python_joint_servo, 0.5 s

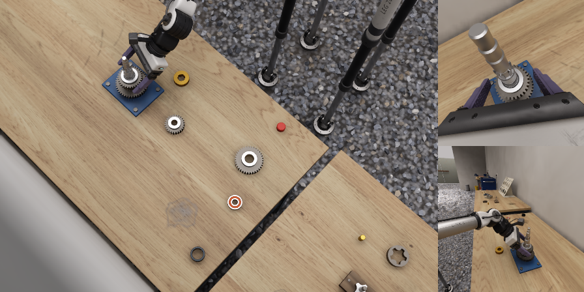R joints 86 84 -102 116 37 -55 -114, 774 -248 87, 69 -22 -69, -31 -95 0, 90. Torso joints 665. Base. Camera 1119 390 1528, -24 -20 -95, -69 72 2
arm.servo_j([1.504, 1.461, -1.787, 2.026, 0.642, -0.967, -1.990])
arm.gripper.move(0.090)
torso.move(0.665)
base.move(0.000, 0.000, 0.000)

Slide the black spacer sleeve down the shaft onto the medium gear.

arm.servo_j([1.498, 1.482, -1.754, 2.179, 0.632, -1.098, -1.903])
